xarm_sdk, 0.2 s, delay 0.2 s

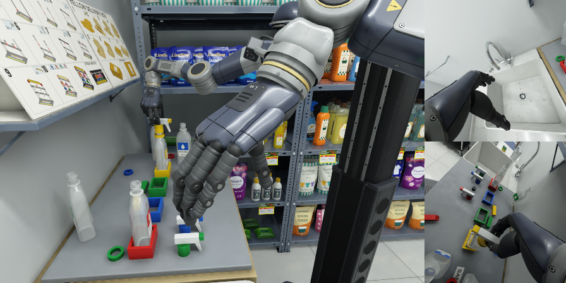R 454 -575 290, -12 -17 -98, 51 83 -20, 13, tips 15 32 124, 24 60 125, 6 61 124, -10 43 56, -22 41 51. L 518 196 399, 0 0 -100, -100 0 0, 96, tips 15 12 123, 21 -106 124, 4 -106 125, -13 -107 122, -28 -104 102. Base. Camera 637 416 563, -38 -85 -36, -91 41 -1
right.set_servo_cartesian([454.2, -575.5, 290.0, -168.3, -0.6, 148.2])
right.set_gripper_position(117)
right.move_thumb(14.8, 32.4, 124.0)
right.move_index(23.6, 60.3, 125.4)
right.move_middle(5.8, 60.9, 124.3)
right.move_ring(-9.8, 42.8, 56.3)
right.move_little(-22.1, 41.2, 51.4)
left.set_servo_cartesian([517.5, 195.9, 399.2, 179.9, 0.0, -90.0])
left.set_gripper_position(850)
left.move_thumb(15.1, 12.0, 123.1)
left.move_index(21.1, -105.7, 124.2)
left.move_middle(4.0, -106.2, 125.3)
left.move_ring(-12.5, -106.9, 121.5)
left.move_little(-28.1, -104.4, 102.2)
base.move(0.0, 0.0, 0.0)

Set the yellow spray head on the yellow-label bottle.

right.set_servo_cartesian([454.1, -576.0, 289.1, -168.0, -0.6, 100.7])
right.set_gripper_position(3)
right.move_thumb(17.9, 58.7, 113.3)
right.move_index(20.8, 44.9, 119.7)
right.move_middle(5.5, 48.9, 119.3)
right.move_ring(-9.9, 43.0, 56.1)
right.move_little(-22.1, 42.2, 51.4)
left.set_servo_cartesian([517.7, 196.3, 398.9, 179.9, 0.0, -90.0])
base.move(0.1, -0.1, 0.0)
